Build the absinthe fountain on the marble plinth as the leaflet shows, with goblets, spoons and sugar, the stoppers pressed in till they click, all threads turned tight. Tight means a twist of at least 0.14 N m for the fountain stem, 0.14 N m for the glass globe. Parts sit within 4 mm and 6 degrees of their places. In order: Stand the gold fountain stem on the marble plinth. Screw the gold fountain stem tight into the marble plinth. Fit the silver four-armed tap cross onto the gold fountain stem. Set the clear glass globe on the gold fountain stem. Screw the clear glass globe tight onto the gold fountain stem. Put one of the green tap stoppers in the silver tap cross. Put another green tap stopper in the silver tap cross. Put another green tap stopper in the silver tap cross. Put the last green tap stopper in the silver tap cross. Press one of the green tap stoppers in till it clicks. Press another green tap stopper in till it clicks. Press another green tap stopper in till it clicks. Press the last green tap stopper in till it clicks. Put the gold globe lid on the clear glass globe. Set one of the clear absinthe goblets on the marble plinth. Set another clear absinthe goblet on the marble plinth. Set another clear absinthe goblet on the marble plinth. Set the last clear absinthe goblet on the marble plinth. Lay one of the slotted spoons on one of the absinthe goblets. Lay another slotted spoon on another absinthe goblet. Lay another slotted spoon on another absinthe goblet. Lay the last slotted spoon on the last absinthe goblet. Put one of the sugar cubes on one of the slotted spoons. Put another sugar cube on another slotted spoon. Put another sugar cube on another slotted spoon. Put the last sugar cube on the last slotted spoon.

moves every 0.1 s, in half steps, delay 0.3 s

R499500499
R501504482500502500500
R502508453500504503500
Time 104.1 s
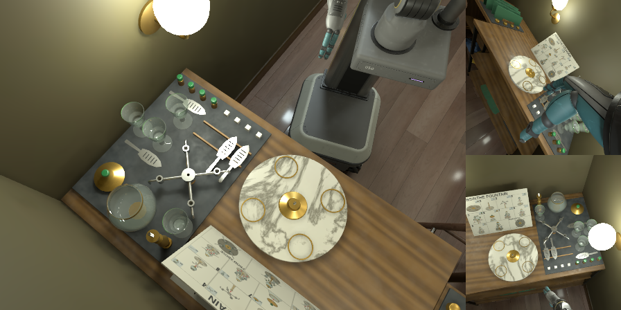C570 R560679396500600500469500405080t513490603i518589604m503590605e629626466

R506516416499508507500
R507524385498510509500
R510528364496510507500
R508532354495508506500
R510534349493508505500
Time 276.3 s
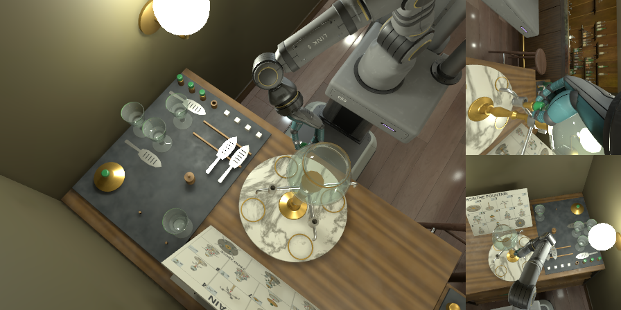C570 R540685324497583444599495487013t511523604i519550605m504548605e580611377

R499488501t502513497i499492497m500494497
Rt502510498i499493498m500495498
hold
hold
hold
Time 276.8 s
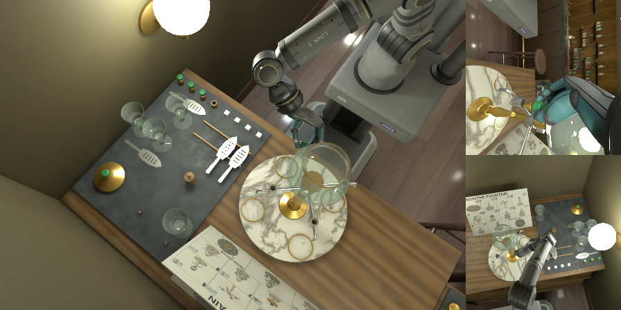C570 R540683324497583445599495487014t512523604i520550605m505548605e580611377

hold
hold
Rt500512497m500496498
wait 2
R497500500
R497500503
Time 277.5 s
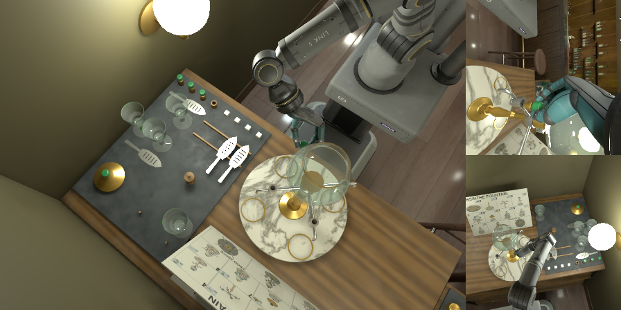C570 R540683324497583445599495487014t513522605i520550605m505548605e580611377

R496502504499500499500
R497504506496500499500
R497504506
R499504504496500499500
R500504500
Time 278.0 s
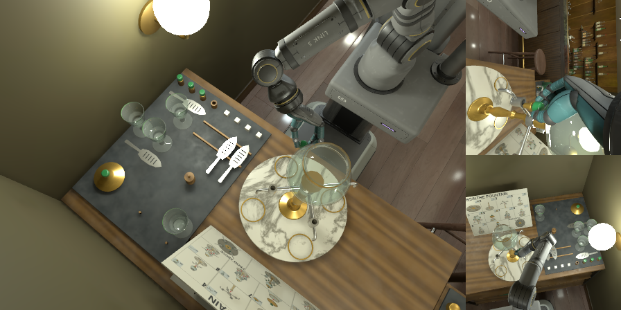C570 R540683324497583444599495487014t512522605i520550605m505548605e580611377

R503506494
R505508488
R506510487
R505510491
R503512497
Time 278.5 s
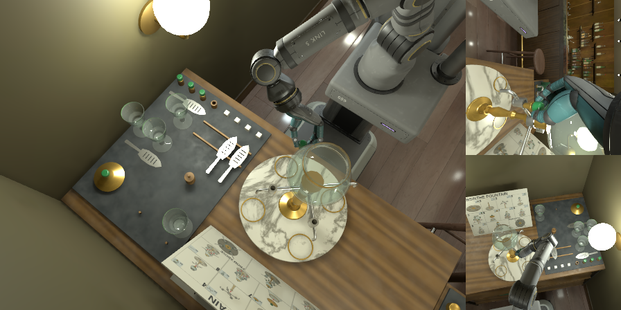C570 R540684325498582442599494487014t512522605i520550605m505548605e579611377

Rt503514496i499493497m500494497
Rt504515496i499492497m500493497
Rt504516496m500492496
Rt505515496
hold
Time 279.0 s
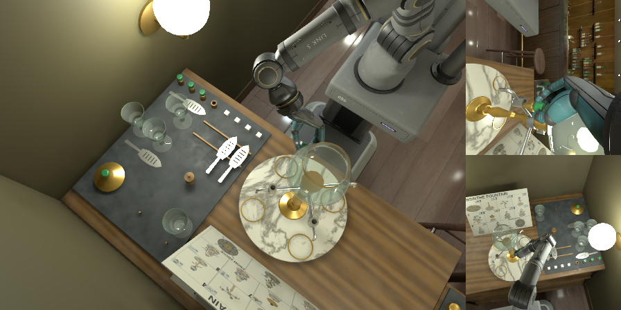C570 R541685324498582442599494487013t510523604i520549605m505549605e579611377

hold
R499498499
R497490500
R497488500
R497488500
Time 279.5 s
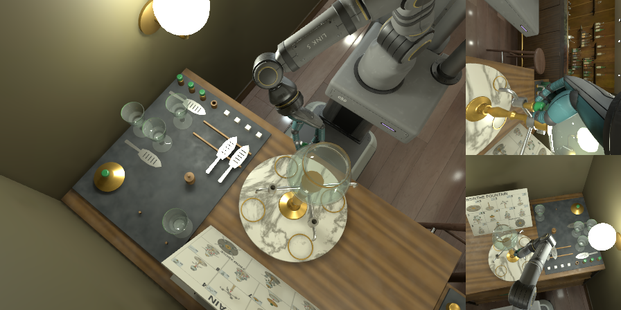C570 R541685324498582442599494487013t510523604i520549605m505549605e579611377

R499492501t503514496i498493497m500495498
Rt502511498i498494498m500497499
hold
Rt500511498
Rt500511497
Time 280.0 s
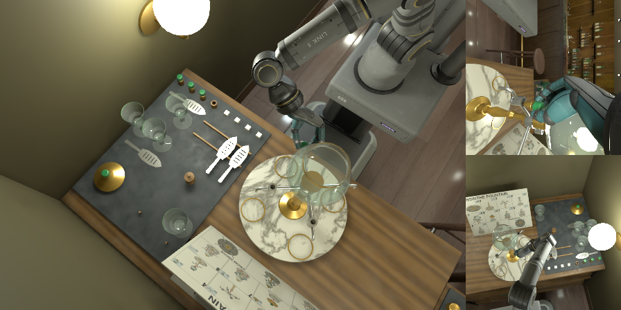C570 R540684324498582442599494487013t513523605i520550605m505547604e580611377

hold
hold
R497500503
R496500504499500499500
R493500510498500496500
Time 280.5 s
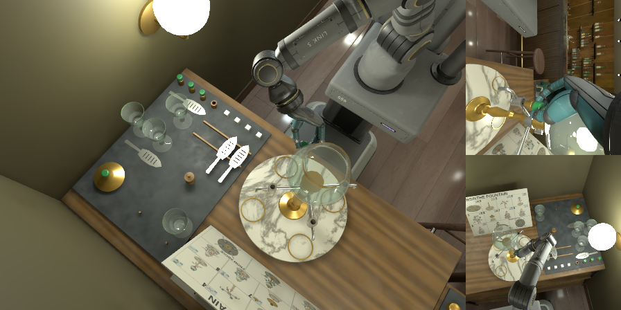C570 R540684324498582442599494487014t514523605i519550605m505548605e580611377

R492500512t499511497
R492500515498500496500
hold
R499504501
R503506494
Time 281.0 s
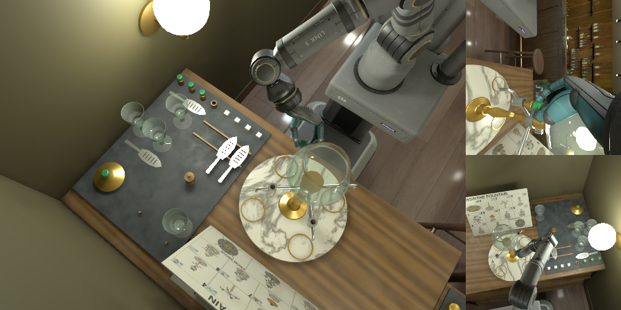C570 R540684325499581442599493487014t514523605i519550605m505548605e579611377

R505510488
R506510487
R505510491
R503510497
Rt501513497m500495498
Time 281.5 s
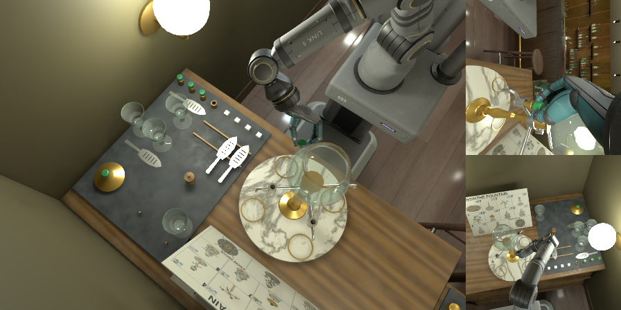C570 R540685325500581441599491487014t513523605i519550605m505548605e579612377

R499508499t502514496i499493497m500494497
Rt503516496i499492497m500493497
Rt504516496
hold
Rt505516496
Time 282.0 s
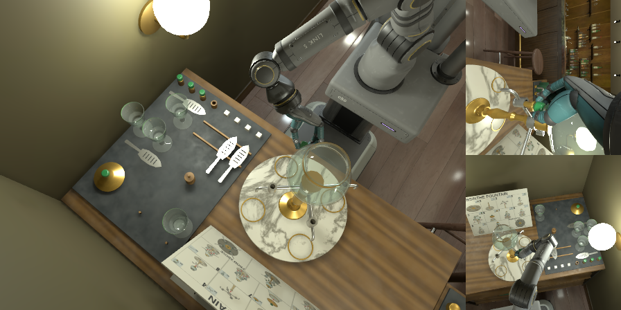C570 R540685325500581441599491488013t510523604i519549605m505549605e578612377

R497502500
R497494500
R496486502
R497482500
R499480501
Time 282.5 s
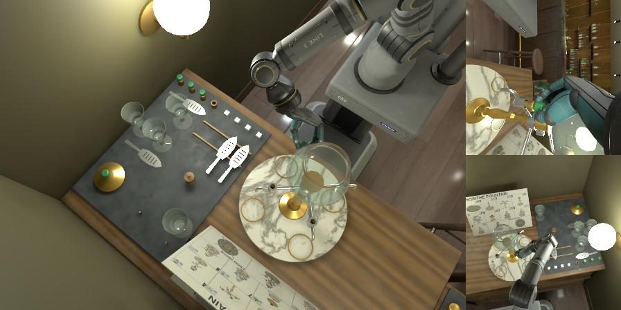C570 R540685325500581441599491488013t510523604i520549604m505549605e578612377

R499486501t502511497i499494498m500497498
R499490501
hold
Rm500496499
hold
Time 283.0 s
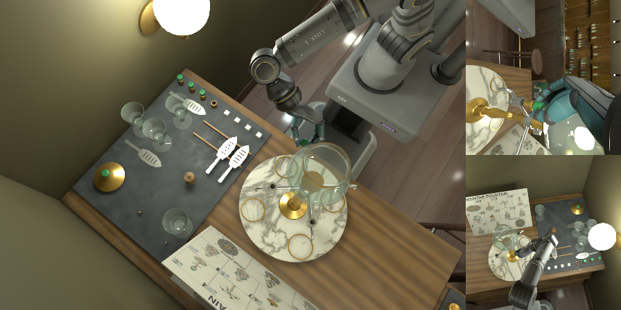C570 R540683325500581441599491488014t513523605i520550605m505548604e579611377

hold
hold
hold
hold
R500500500497500500500
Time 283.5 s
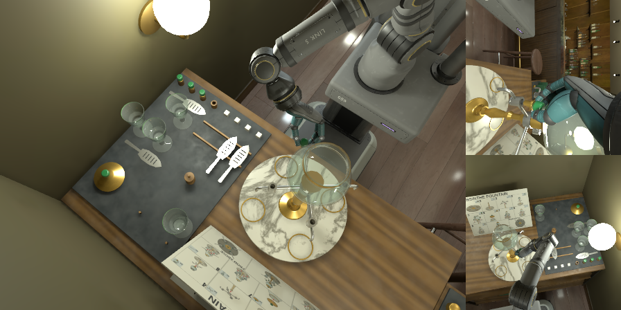C570 R540682325500581441599491487014t513523605i520550605m505549605e580611377

R500502500496500502500
R503504503495500506500
R504506504491500510500
R506508505489500512500
R506508505488500513500
R504508504491500510500
R503506503493500507500
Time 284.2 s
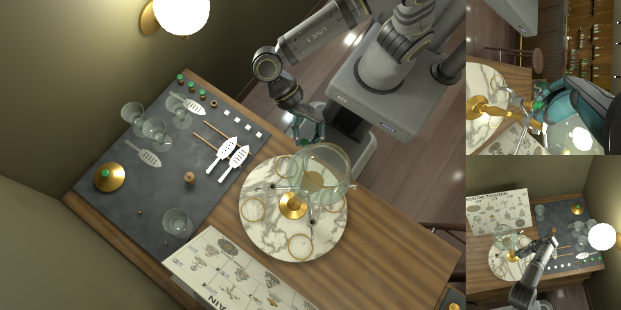C570 R540683325498579439599493488014t513523605i520550605m505548605e580611378

R504506498
R505506491
R508508485
R508508485
R505510491
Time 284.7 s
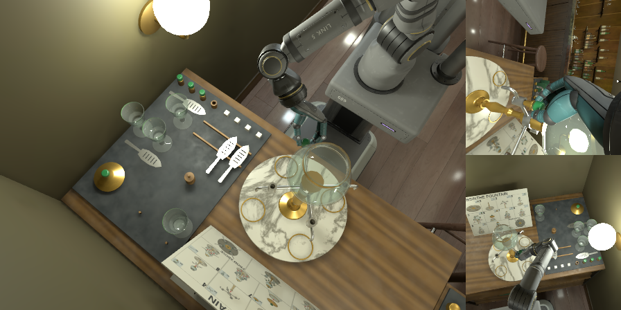C570 R541684326492575434599499488014t513523605i520550605m505548605e583609380

R501510496
hold
hold
hold
R499500501
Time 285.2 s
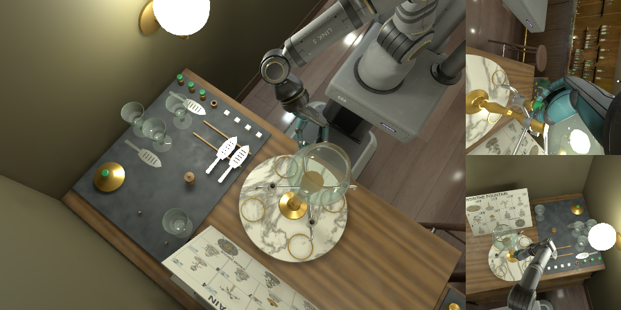C570 R543686324493575434599499488014t513523605i520550605m505549605e583610379

hold
hold
hold
R490512499t500511497
R484524499t500508498i499495498m500497498
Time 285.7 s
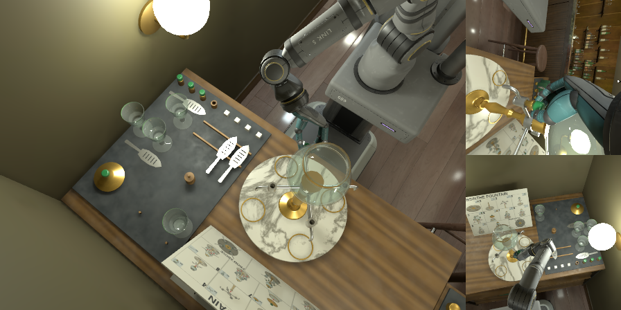C570 R542686324492575434599499488014t513523605i520550605m505549605e582610379

R484524499t500503500i500498500m500499500
Rt501500500i500501500m500501500
Rt501499500i500501500m500501500
Rt501498500i500502500m500502500
Rt501498500i500503500m500502500
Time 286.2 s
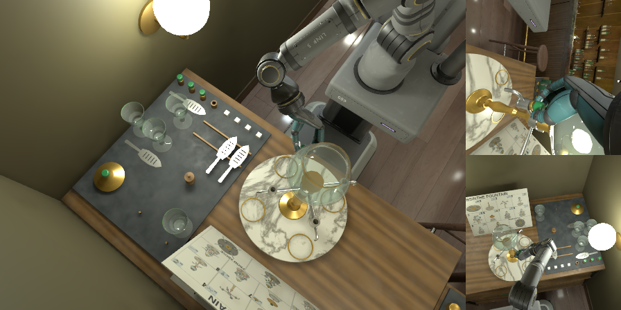C570 R541689324493575434599499488015t512522605i520550605m505549605e580611378

Rt500495500i500506500m500507500
Rt500497500i500506500m500508500
Rt500500499
Rt500502500
Ri500501500
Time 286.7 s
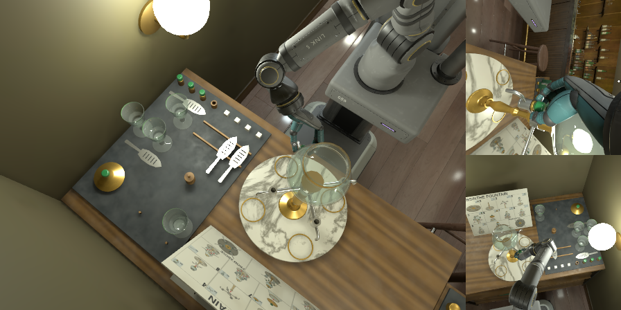C570 R540690324492575434599499488024t513518605i520555605m505555605e580611378

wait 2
R501482520
R502468545
R492464574500506500500
R478476593499516501500t500498500i500502500m500502500
R452508600500528503500t500493500i500507500m500506500
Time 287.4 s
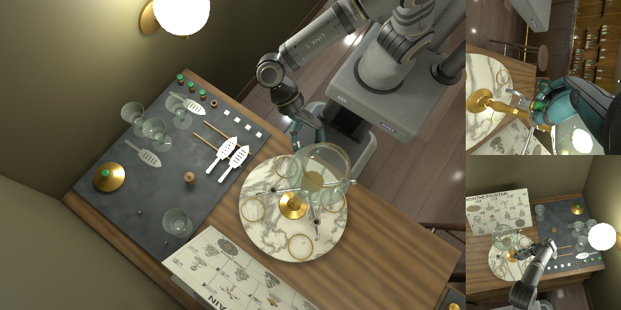C570 R540689324492575434599499488027t513519605i520559605m505559605e580611378

R435538598500536503500
R421558593503542503500
R414568592503544503500
R411570592504546501500
R410570591504546501500
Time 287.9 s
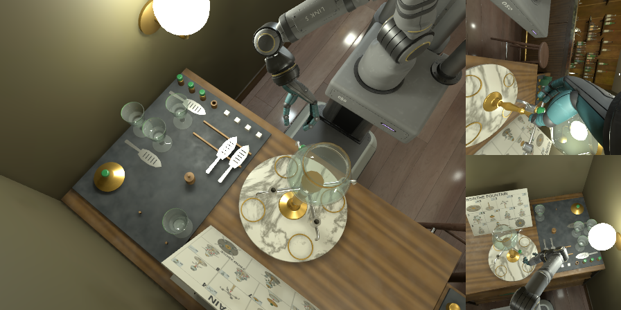C570 R536686339485574435598500478034t513516605i520563605m505563605e582609384

R408568589504544501500
R407568588506544500500
R407566588506544500500
R405566587506544497500e432554527
R405566587506542497500
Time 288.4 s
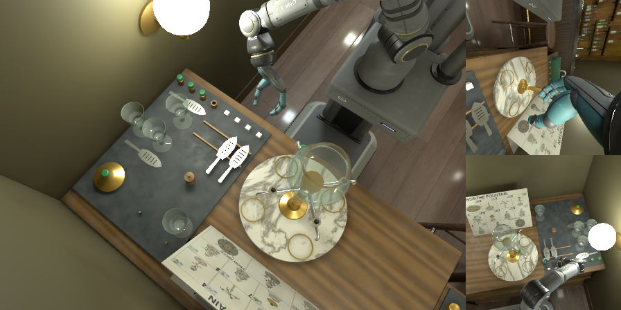C570 R517701360464576445585502447040t513513605i520566605m505565605e570615385

R406568585504542496500
R406568585504542496500
R406568585503540494500
R406566585501538493500
R410564581501536493500
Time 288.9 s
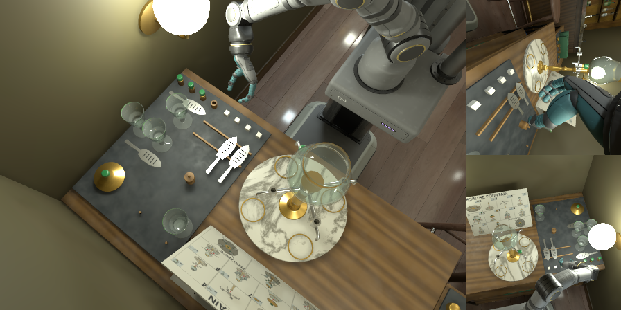C570 R499713377453578459568502427040t513513605i520566605m505565605e556626390

R425554567501530493500
R442542552501524496500
R463526532500516497500
R478512515
R490504505
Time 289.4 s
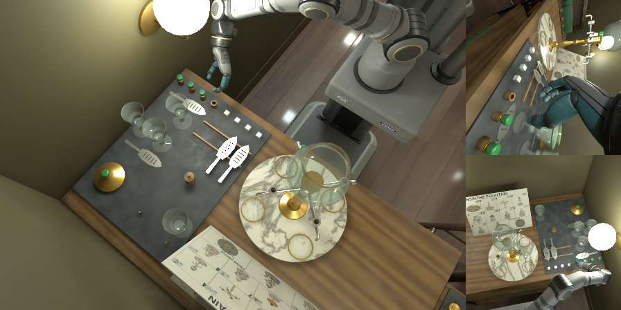C570 R481727395448581473547501412040t513513605i520566605m505565605e545643398

hold
hold
hold
hold
hold
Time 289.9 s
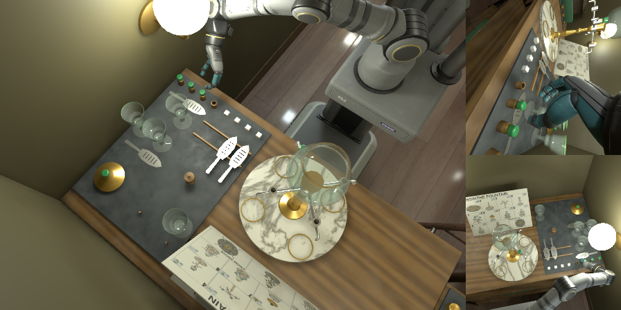C570 R474731400447582478539500408040t513513605i520566605m505565605e543649401

hold
R498518493
R495534485
R492546482
R491546483
R489540485
R488536489
R488534492
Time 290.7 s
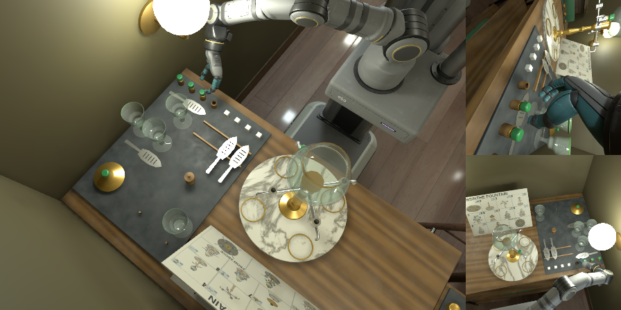C570 R474736398447582478539500408040t513513605i520566605m505565605e543652401

R488530492
R491520495
hold
hold
Rt500505500i500497500m500497500
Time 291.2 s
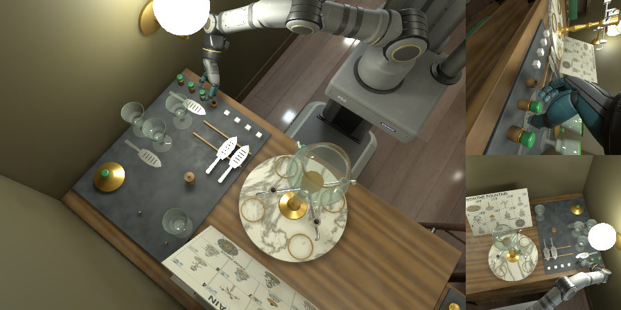C570 R471744397447582477539500408040t513513605i520566605m505565605e541659401

Rt500507500i500495500m500495500
Rt500507500m500495500
Rt500506500i500495500m500495500
Rt500505500i500495500m500495500
Rt500505500i500495500m500495500
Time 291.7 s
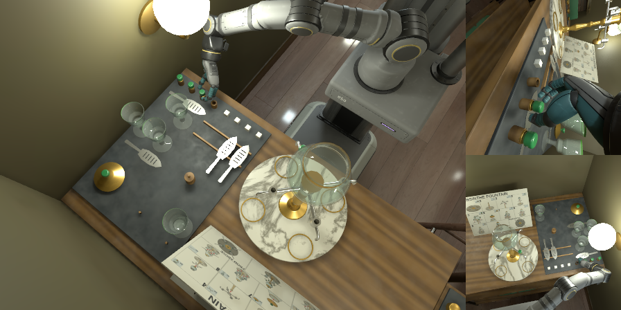C570 R471744396447582478539500408032t513517605i520562605m505562605e541660401

Rt500505500i500495500m500494500
Rt500505500i500495500m500494500
Rt500501500i500495500m500494500
Rm500499499
Rt500509497i499498499m500497498
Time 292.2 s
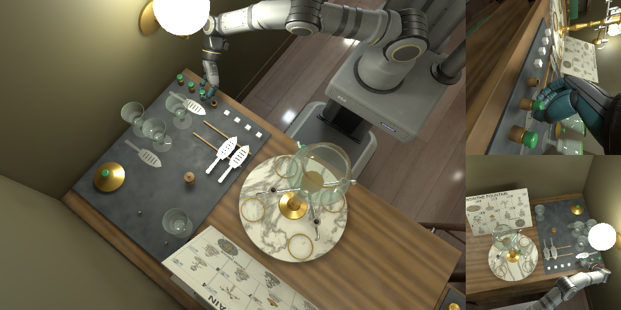C570 R471744396447582478539500408017t513524605i520555605m505554606e541660401

Rt501516495i499496498m500495497
Rt502520493i498494498m500493497
Rt502518494i499492498m500492497
Rt502517495
Rt502516495
